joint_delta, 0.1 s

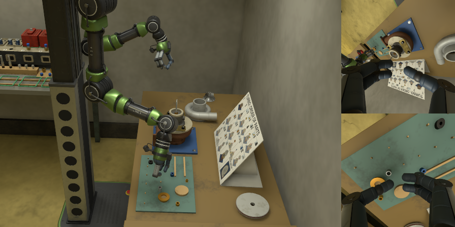R joints 24 -9 92 -35 -84 -87, 347 -395 79, 3 9 -100, 39 91 10, 15, tips 0 -17 129, 12 16 130, -12 15 130. L joints 0 -25 142 0 -88 -116, 351 140 322, 13 -58 -81, 60 69 -40, 21, tips 0 19 129, 12 -18 131, -12 -19 130. Torso joints 830. Base. Camera 341 -1667 1184, 2 85 -53, 100 0 4

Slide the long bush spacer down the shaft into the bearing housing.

R539529426492524549501t500500500i500499500m500500500 L500500500500501500501t500500500i500499500m500500500 B500500500
